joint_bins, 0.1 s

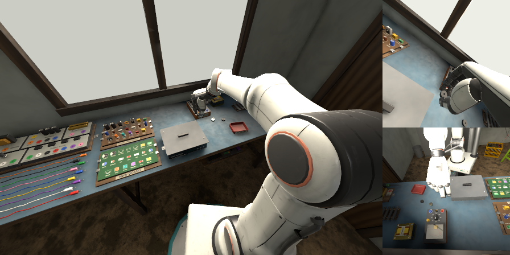R joints -10 3 106 6 41 -37, 624 160 120, 1 1 -100, 90 43 1, 14, tips 21 47 176, 34 85 178, 8 81 177, -15 61 79, -31 59 72. Torso joints 338. Base. Head 4 45. Camera 22 163 606, 70 5 -71, 8 -100 0

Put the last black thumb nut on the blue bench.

137 134 121 134 133 114 1 128 128 128 128 128 128 128 128 128 128 128 128 128 128 128 128 128 128 128 128 128
